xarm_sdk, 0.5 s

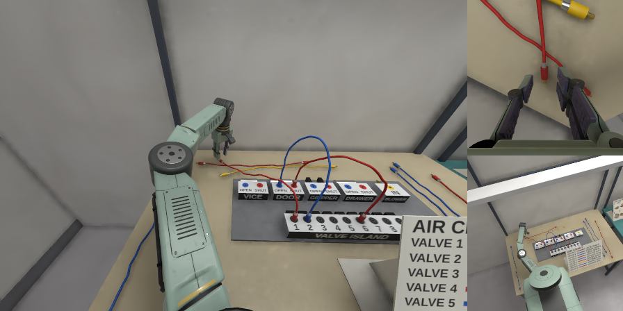R 916 86 59, 12 9 -99, -64 77 0, 38. Base. Camera 243 3 515, 82 2 -57, 3 -100 0
arm.set_servo_cartesian([915.9, 85.9, 59.0, -179.8, 8.6, -140.5])
arm.set_gripper_position(272)
base.move(0.0, 0.0, 0.0)

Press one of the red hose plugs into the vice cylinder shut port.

arm.set_servo_cartesian([923.4, 89.7, 26.1, -179.8, 0.1, -139.2])
arm.set_gripper_position(161)
